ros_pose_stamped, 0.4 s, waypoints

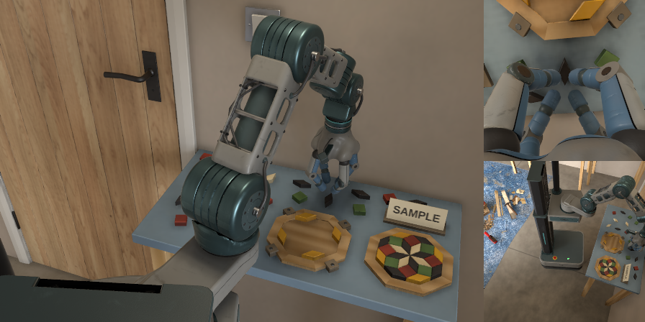R 555 -294 862, -1 0 -100, 91 40 0, 22, tips 0 -20 157, 22 0 157, 0 21 157, -21 0 157. Base. Camera -432 -164 1626, 81 7 -58, 8 -100 -1
pose: {position: {x: 0.5545, y: -0.2944, z: 0.8622}, orientation: {x: -0.546, y: -0.838, z: 0.000, w: 0.003}}
gripper: {position: 0.0220}
thumb: {thumb_x: 0.0000, thumb_y: -0.0199, thumb_z: 0.1569}
index: {index_x: 0.0216, index_y: 0.0000, index_z: 0.1569}
middle: {middle_x: 0.0000, middle_y: 0.0211, middle_z: 0.1570}
ring: {ring_x: -0.0211, ring_y: 0.0000, ring_z: 0.1570}
base: {forward: 0.0000, left: 0.0000, turn_left: 0.000}

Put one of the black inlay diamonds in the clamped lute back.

pose: {position: {x: 0.5545, y: -0.2942, z: 0.8576}, orientation: {x: -0.547, y: -0.837, z: -0.002, w: 0.000}}
gripper: {position: 0.0196}
thumb: {thumb_x: 0.0000, thumb_y: -0.0192, thumb_z: 0.1582}
index: {index_x: 0.0198, index_y: 0.0000, index_z: 0.1572}
middle: {middle_x: 0.0000, middle_y: 0.0196, middle_z: 0.1572}
ring: {ring_x: -0.0197, ring_y: 0.0000, ring_z: 0.1572}
base: {forward: 0.0006, left: 0.0000, turn_left: -0.001}
